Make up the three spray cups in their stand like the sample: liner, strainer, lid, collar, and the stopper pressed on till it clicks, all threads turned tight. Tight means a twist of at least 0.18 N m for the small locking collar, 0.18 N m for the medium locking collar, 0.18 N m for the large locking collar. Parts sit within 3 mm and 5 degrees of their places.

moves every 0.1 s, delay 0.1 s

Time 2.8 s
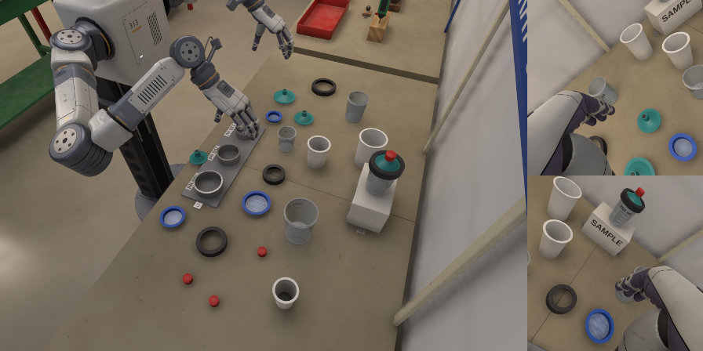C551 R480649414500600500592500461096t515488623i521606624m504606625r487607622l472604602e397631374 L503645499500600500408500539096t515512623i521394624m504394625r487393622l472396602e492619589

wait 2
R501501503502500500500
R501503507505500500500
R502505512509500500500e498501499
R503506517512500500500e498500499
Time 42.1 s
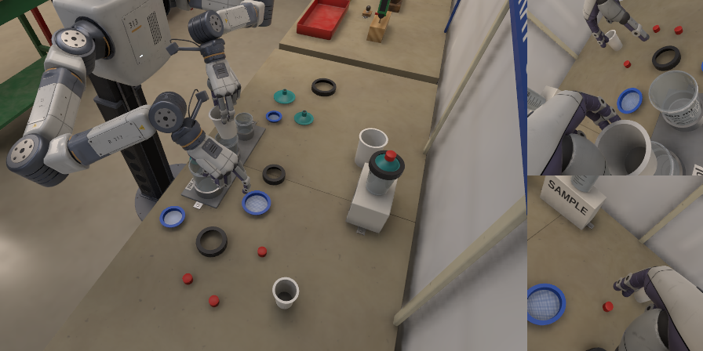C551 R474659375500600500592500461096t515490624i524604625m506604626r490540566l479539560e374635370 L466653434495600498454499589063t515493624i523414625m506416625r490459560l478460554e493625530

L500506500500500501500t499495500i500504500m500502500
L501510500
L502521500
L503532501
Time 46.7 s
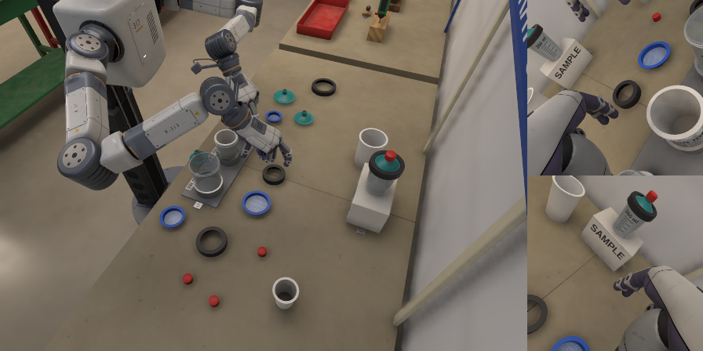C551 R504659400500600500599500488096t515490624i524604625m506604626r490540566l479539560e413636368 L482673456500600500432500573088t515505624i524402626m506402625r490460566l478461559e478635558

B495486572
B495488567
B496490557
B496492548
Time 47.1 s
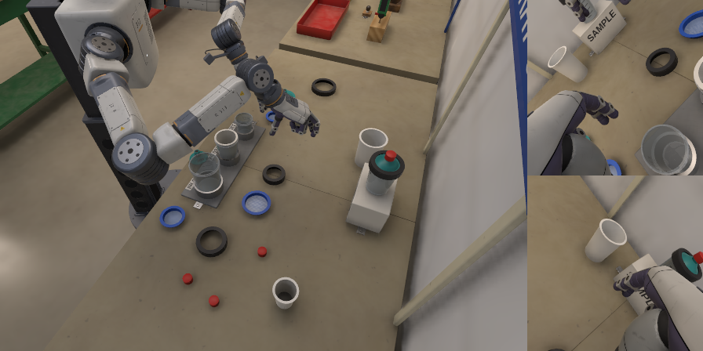C551 R521659424500600500600500509096t515490624i524604625m506604626r490540566l479539560e437636374 L488673474500600500418500558088t515505624i524402626m506402625r490460566l478461559e463635573

B496494536
B497496523
hold
hold
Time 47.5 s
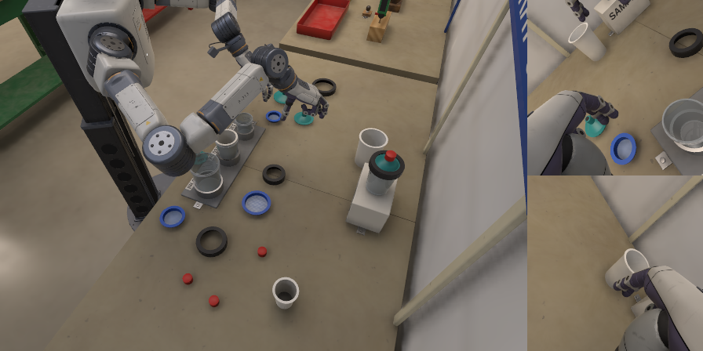C551 R526659437500600500598500518096t515490624i524604625m506604626r490540566l479539560e445636378 L489673483500600500413500549088t515505624i524402626m506402625r490460566l478461559e456635578

hold
hold
hold
hold
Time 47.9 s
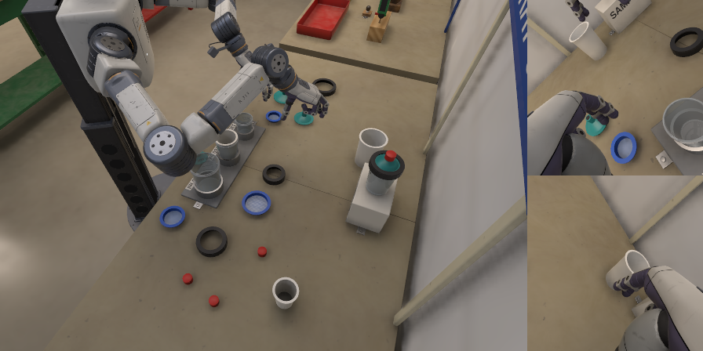C551 R526659437500600500598500518096t515490624i524604625m506604626r490540566l479539560e445636377 L489673483500600500413500550088t515505624i524402626m506402625r490460566l478461559e456635578

hold
hold
R499501494500503500500t500507501i500495501m500496500 L502499506
R498502485500507500500 L504499515
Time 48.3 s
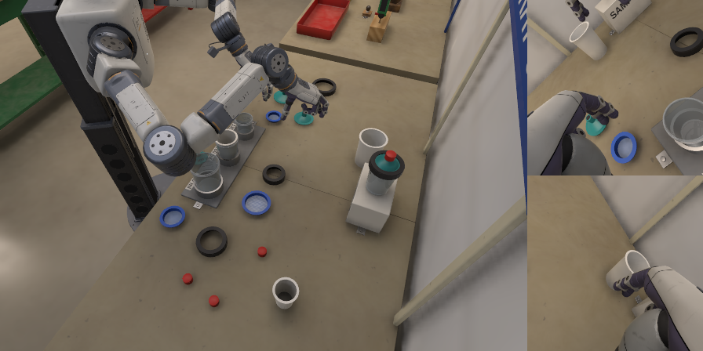C551 R526659435500600500599500516093t515494624i524601626m506602626r490540566l479539560e445635377 L489673484500600500413500550088t515505624i524402626m506402625r490460566l478461559e456635578

R495504471500514500500t500506500i500495500m500496500 L506497529500499500500
R494505458500520500500t500503500i500497500m500496500 L508495542
R492506448500525500500i500497500m500496500 L509493552500498500500
R492507443500527500500t500502500i500501500m500499500 L509493557e478494548
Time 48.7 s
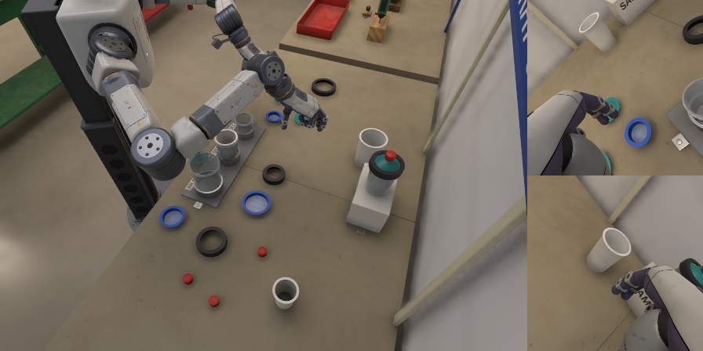C551 R524661418500600501599500487084t515498625i523596626m506597626r490540566l479539560e437633372 L492671501500600500412500548088t515505624i524402626m506402625r490460566l478461559e451635591

R491508441499528500500t500507501i500498500m500498500r500500499l500500499 L507494559500498500500e474493549
R491508440499529500500t500502500i500500499m500499500r499500500l500501500 L505493560
R491508441499528500500t500506501i500497501m500496500r500500499l500500499 L501493560500498501500
R492508439500529500500t500496500i501500500m500499500r500500501l500500501 L499493561
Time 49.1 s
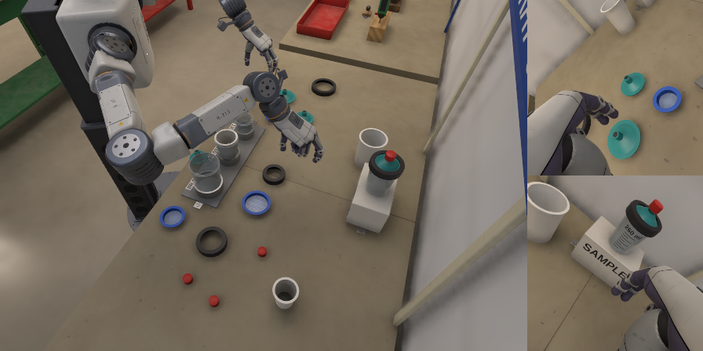C551 R521664397500600500589500455078t515502625i523596626m506596626r490540565l479539559e428628366 L493669522500600500411500546088t515505624i524402626m506402625r490460566l478461559e439632610

R492508439500529500500 L496492560500498500500
R491508440500529500500t500495499i500500499 L493493560
R491508441499528500500 L489493559501498500500e455489537
R491508440499528500500 L486493558
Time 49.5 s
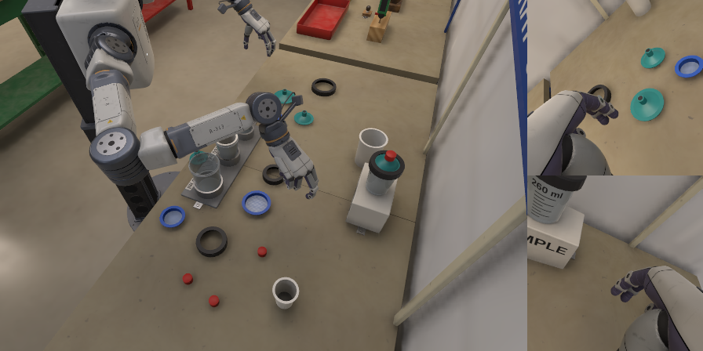C551 R518667373500600501565500424082t515498625i524595625m506595626r490540566l478539560e423626364 L490666546500600500410501544088t515505624i524402626m506402625r490460566l478461559e422630626

R492508440499528500500 L484492557500498501500
R492508440500528500500 L481492556
R492508441500528501500 L478493556500498500500
R492508441499528501500e512505505 L475493555
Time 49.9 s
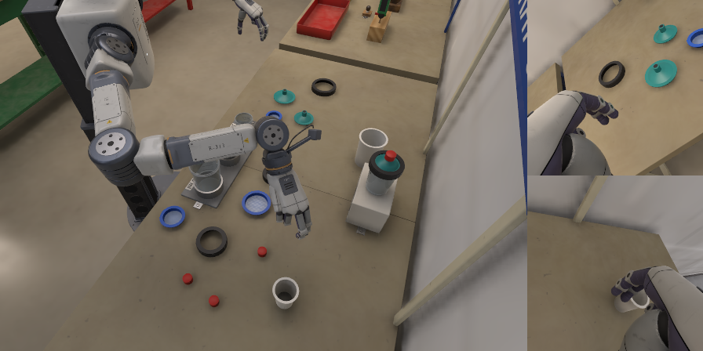C551 R515670349500600501531501405082t515498624i524595625m506595626r490540566l478539560e424627365 L483663569500600500409501542088t515505624i524402626m506402625r490460566l478461559e401626636

R492508441499529500500e518509508 L472494553500498500500
R492508441499528500500e523509510 L471493552500498501500
R492511447500526500500e526512513 L471494547
R494510453499522500500e528508514 L473495542500499501500
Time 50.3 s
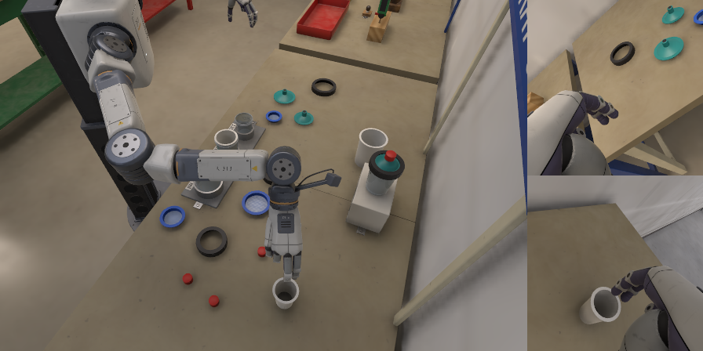C551 R512674326500600501493501400082t515498624i524595625m506595626r490540566l478539560e432630369 L471660589500600500408500540088t515505624i524402626m506402625r490460566l478461559e378622640

R496510468499515500500e524507512 L479496531
R499507482499509500500 L486497520500499500500
R500504493499504500500 L493499509
L498500503
